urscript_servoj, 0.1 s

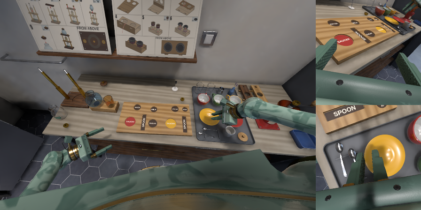R joints 3 72 -39 103 83 -39 139, 359 -381 132, 36 31 -88, 89 -39 23, 15. L joints -9 31 -11 78 143 -71 93, 344 216 120, 41 -89 -19, -89 -43 12, 110. Torso joints 546. Base. Camera 89 -12 723, 56 -10 -82, -17 -98 0
servoj([0.0588, 1.2603, -0.6770, 1.7926, 1.4487, -0.6891, 2.4331]) # right
rq_move(220) # right
servoj([-0.1497, 0.5443, -0.1871, 1.3540, 2.4910, -1.2476, 1.6275]) # left
rq_move(0) # left
set_torso([0.546])
set_base([0.000, 0.000, 0.0000])

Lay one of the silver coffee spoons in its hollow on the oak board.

servoj([0.0439, 1.2586, -0.7240, 1.7606, 1.4195, -0.7579, 2.3734]) # right
servoj([-0.1487, 0.5439, -0.1874, 1.3525, 2.4912, -1.2481, 1.6274]) # left
